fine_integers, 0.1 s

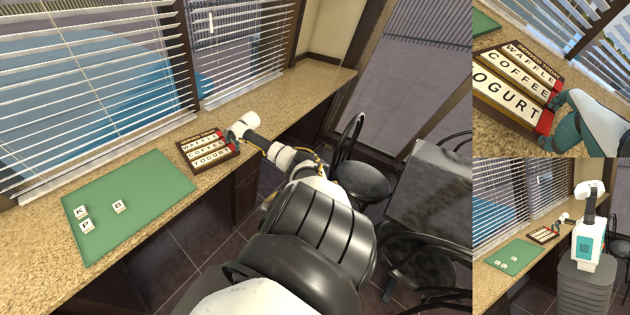R 437 -634 53, 0 0 -100, 92 -39 0, 58, tips 15 11 124, 24 84 126, 7 86 126, -10 43 56, -22 42 51. Base. Head -56 46. Camera 37 -74 676, 39 -57 -72, -83 -56 0
43667,-63353,5350,26150,17390,46,5849,1519,1135,12447,2413,8404,12565,661,8565,12570,-1009,4277,5625,-2199,4165,5120,0,0,0,-9776,8004

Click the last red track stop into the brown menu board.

41964,-62722,5400,26148,17405,-89,5772,1519,1039,12447,2413,8288,12566,661,8302,12564,-1010,4138,6008,-2151,3963,5487,0,6,-2,-9751,7997
